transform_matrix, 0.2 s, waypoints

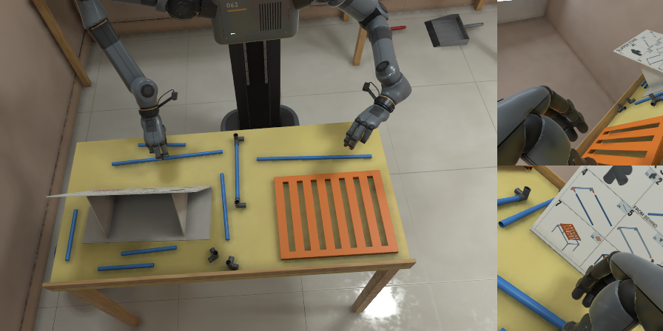R 393 -356 847, 1 1 -100, 100 1 1, 29, tips 17 24 124, 26 70 125, 6 70 125, -13 40 66. L 497 264 930, 45 -45 -77, -55 54 -64, 32, tips 17 -22 124, 26 -71 125, 6 -70 125, -13 -40 67. Base. Camera 1200 -51 2051, -51 -1 -86, 8 99 -6
right matrix: -0.008 1.000 0.011 0.393 1.000 0.008 0.011 -0.356 0.011 0.011 -1.000 0.847; gripper: 0.029; thumb: 0.017 0.024 0.124; index: 0.026 0.070 0.125; middle: 0.006 0.070 0.125; ring: -0.013 0.040 0.066
left matrix: -0.703 -0.548 0.453 0.497 -0.711 0.539 -0.451 0.264 0.003 -0.639 -0.769 0.930; gripper: 0.032; thumb: 0.017 -0.022 0.124; index: 0.026 -0.071 0.125; middle: 0.006 -0.070 0.125; ring: -0.013 -0.040 0.067
base: 0.000 0.000 0.000

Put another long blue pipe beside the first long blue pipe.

right matrix: -0.007 1.000 0.003 0.391 1.000 0.007 0.015 -0.358 0.015 0.003 -1.000 0.846; middle: 0.006 0.071 0.125; ring: -0.013 0.040 0.067
left matrix: -0.703 -0.548 0.453 0.497 -0.711 0.540 -0.451 0.265 0.003 -0.639 -0.769 0.930
